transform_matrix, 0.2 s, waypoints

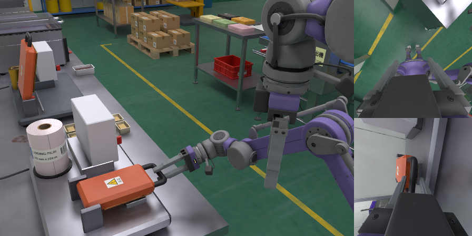R 619 -378 969, 78 53 -34, -24 -24 -94, 36. L 286 -13 1333, 0 0 -100, 0 -100 0, 80. Camera 312 458 1653, 25 -85 -47, -96 -28 0
right matrix: 0.575 -0.243 0.781 0.619 -0.816 -0.240 0.526 -0.378 0.059 -0.940 -0.337 0.969; gripper: 0.036
left matrix: 1.000 0.000 0.000 0.286 0.000 -1.000 0.000 -0.013 0.000 0.000 -1.000 1.333; gripper: 0.080

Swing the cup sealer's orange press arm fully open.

right matrix: 0.576 -0.244 0.780 0.619 -0.815 -0.241 0.527 -0.378 0.059 -0.940 -0.337 0.969; gripper: 0.032
